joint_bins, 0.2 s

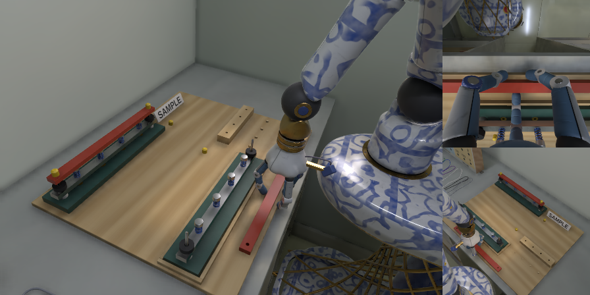R joints -60 22 -21 138 21 23 -39, 291 197 27, 0 0 -100, 50 87 0, 42, tips 0 -25 146, 23 14 146, -30 17 146. Torso joints 544. Base. Camera 217 749 564, 31 -73 -61, -90 -43 6

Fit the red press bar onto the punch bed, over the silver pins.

128 128 128 128 128 128 128 65 128 131 128 126 127 128 128 128 128 128 128 128 128
